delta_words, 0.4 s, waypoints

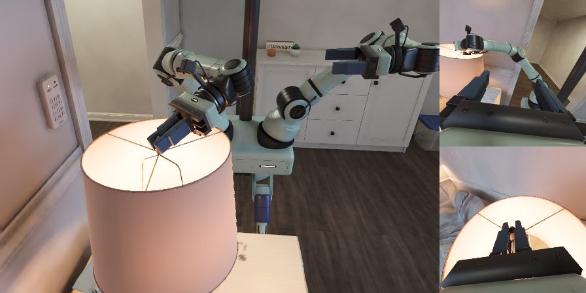R -114 308 547, -69 38 -61, -66 0 75, 13. L 294 224 834, -99 7 11, 11 -6 99, 94. Camera 1511, 1 50 87, 100 -1 0

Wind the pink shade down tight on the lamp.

R right 1 up 3 ccw 7 open 15 L right 0
